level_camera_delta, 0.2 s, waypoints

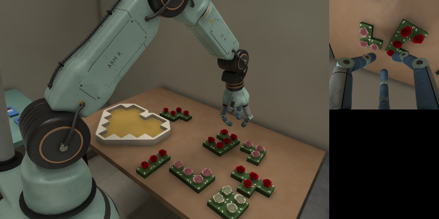R 290 458 755, 26 96 8, -57 8 82, 39, tips 0 -27 146, 24 14 147, -24 14 147. Base. Camera 1421, 1 48 88, 100 -3 0

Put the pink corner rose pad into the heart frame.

R524527502512519500501t500500500i500501500m500501500 B500500500
